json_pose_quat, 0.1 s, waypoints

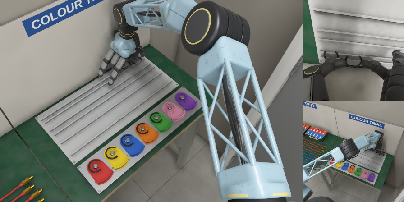R 904 -270 32, 5 3 -100, -20 98 2, 41, tips 0 -33 158, 30 113 166, 0 31 160, -30 114 166. Camera 186 172 951, 44 -38 -81, -58 -81 6
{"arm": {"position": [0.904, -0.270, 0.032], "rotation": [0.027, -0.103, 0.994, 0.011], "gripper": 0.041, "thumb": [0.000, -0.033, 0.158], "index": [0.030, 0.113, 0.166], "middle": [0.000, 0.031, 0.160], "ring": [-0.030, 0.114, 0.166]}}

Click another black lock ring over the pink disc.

{"arm": {"position": [0.842, -0.279, 0.036], "rotation": [0.027, -0.223, 0.974, 0.013], "gripper": 0.026, "thumb": [0.000, -0.030, 0.157], "index": [0.030, 0.117, 0.163], "middle": [0.000, 0.029, 0.159], "ring": [-0.030, 0.117, 0.163]}}
